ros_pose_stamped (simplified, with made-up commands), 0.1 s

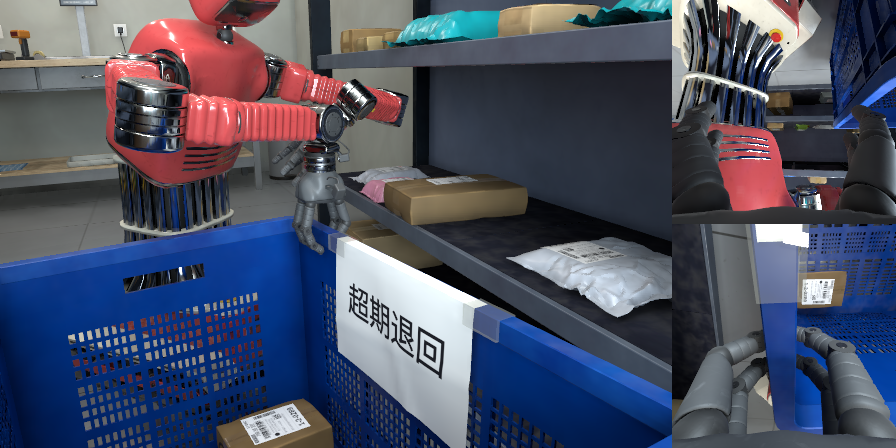R 531 -171 449, -2 -1 -100, -58 -82 2, 9, tips 18 -14 145, 18 11 145, -18 11 145, -18 -12 145. L 344 7 553, -58 -48 -66, 63 -78 1, 126, tips 18 82 142, 18 -82 142, -18 -82 142, -18 82 142. Camera 1031 -1088 785, -44 86 -27, 90 44 -3
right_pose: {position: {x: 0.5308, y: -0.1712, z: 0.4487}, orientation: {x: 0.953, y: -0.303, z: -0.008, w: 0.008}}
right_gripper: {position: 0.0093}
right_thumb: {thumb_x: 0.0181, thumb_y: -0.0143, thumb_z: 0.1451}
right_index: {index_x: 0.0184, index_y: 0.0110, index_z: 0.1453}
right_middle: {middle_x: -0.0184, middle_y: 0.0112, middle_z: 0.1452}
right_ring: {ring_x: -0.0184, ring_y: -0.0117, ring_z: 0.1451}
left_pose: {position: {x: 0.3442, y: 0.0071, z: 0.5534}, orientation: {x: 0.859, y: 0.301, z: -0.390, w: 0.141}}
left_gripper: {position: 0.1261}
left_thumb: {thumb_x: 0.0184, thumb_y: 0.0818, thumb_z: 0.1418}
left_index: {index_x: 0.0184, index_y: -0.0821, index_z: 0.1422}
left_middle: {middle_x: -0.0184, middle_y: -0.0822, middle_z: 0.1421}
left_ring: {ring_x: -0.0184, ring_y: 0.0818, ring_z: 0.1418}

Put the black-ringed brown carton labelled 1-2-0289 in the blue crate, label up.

right_pose: {position: {x: 0.5334, y: -0.1703, z: 0.4514}, orientation: {x: 0.952, y: -0.305, z: -0.001, w: 0.001}}
right_gripper: {position: 0.0000}
right_thumb: {thumb_x: 0.0181, thumb_y: 0.0077, thumb_z: 0.1331}
right_index: {index_x: 0.0184, index_y: -0.0211, index_z: 0.1253}
right_middle: {middle_x: -0.0184, middle_y: -0.0208, middle_z: 0.1252}
right_ring: {ring_x: -0.0184, ring_y: 0.0203, ring_z: 0.1261}
left_pose: {position: {x: 0.3442, y: 0.0071, z: 0.5536}, orientation: {x: 0.859, y: 0.301, z: -0.390, w: 0.141}}
left_thumb: {thumb_x: 0.0184, thumb_y: 0.0819, thumb_z: 0.1418}
left_middle: {middle_x: -0.0184, middle_y: -0.0819, middle_z: 0.1415}
left_ring: {ring_x: -0.0184, ring_y: 0.0826, ring_z: 0.1421}
